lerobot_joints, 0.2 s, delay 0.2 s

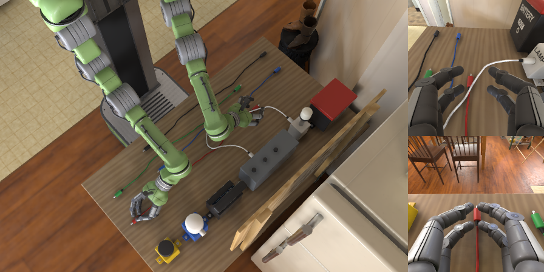R joints 2 14 49 28 91 106 -36, 601 -424 37, 2 -82 -57, -100 -2 0, 5, tips 18 -11 146, 18 10 146, -18 10 146, -18 -11 146. L joints -24 32 41 14 73 141 -38, 593 172 72, -2 83 -56, 100 2 0, 40, tips 18 28 147, 18 -29 147, -18 -28 146, -18 28 147. Torso joints 633. Base. Camera 982 -426 1469, -29 25 -92, 68 74 -2
{"right_j1.pos": 2.1, "right_j2.pos": 14.4, "right_j3.pos": 48.8, "right_j4.pos": 27.7, "right_j5.pos": 91.0, "right_j6.pos": 106.1, "right_j7.pos": -36.1, "right_grip.pos": 4, "right_thumb_x.pos": 18.4, "right_thumb_y.pos": -10.6, "right_thumb_z.pos": 146.1, "right_index_x.pos": 18.4, "right_index_y.pos": 10.4, "right_index_z.pos": 145.8, "right_middle_x.pos": -18.4, "right_middle_y.pos": 10.4, "right_middle_z.pos": 146.0, "right_ring_x.pos": -18.4, "right_ring_y.pos": -11.3, "right_ring_z.pos": 145.6, "left_j1.pos": -24.3, "left_j2.pos": 32.3, "left_j3.pos": 41.4, "left_j4.pos": 14.0, "left_j5.pos": 73.1, "left_j6.pos": 141.0, "left_j7.pos": -37.7, "left_grip.pos": 32, "left_thumb_x.pos": 18.4, "left_thumb_y.pos": 27.7, "left_thumb_z.pos": 146.9, "left_index_x.pos": 18.4, "left_index_y.pos": -28.6, "left_index_z.pos": 146.7, "left_middle_x.pos": -18.4, "left_middle_y.pos": -28.1, "left_middle_z.pos": 146.5, "left_ring_x.pos": -18.4, "left_ring_y.pos": 28.2, "left_ring_z.pos": 146.7, "t1.pos": 633.3, "forward.pos": 0.0, "left.pos": 0.0, "turn_left.pos": 0.0}

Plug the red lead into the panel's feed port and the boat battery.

{"right_j1.pos": 2.4, "right_j2.pos": 14.8, "right_j3.pos": 47.2, "right_j4.pos": 27.7, "right_j5.pos": 91.6, "right_j6.pos": 104.7, "right_j7.pos": -34.7, "right_grip.pos": 6, "right_thumb_x.pos": 18.4, "right_thumb_y.pos": -12.1, "right_thumb_z.pos": 146.8, "right_index_x.pos": 18.4, "right_index_y.pos": 11.6, "right_index_z.pos": 146.7, "right_middle_x.pos": -18.4, "right_middle_y.pos": 12.1, "right_middle_z.pos": 146.9, "right_ring_x.pos": -18.4, "right_ring_y.pos": -12.2, "right_ring_z.pos": 146.5, "left_j1.pos": -24.3, "left_j2.pos": 32.3, "left_j3.pos": 41.4, "left_j4.pos": 13.9, "left_j5.pos": 73.1, "left_j6.pos": 141.0, "left_j7.pos": -37.7, "left_grip.pos": 32, "left_thumb_x.pos": 18.4, "left_thumb_y.pos": 27.8, "left_thumb_z.pos": 146.9, "left_index_x.pos": 18.4, "left_index_y.pos": -28.3, "left_index_z.pos": 146.7, "left_middle_x.pos": -18.4, "left_middle_y.pos": -28.4, "left_middle_z.pos": 146.4, "left_ring_x.pos": -18.4, "left_ring_y.pos": 28.6, "left_ring_z.pos": 146.6, "t1.pos": 633.3, "forward.pos": 0.1, "left.pos": 0.0, "turn_left.pos": 0.0}
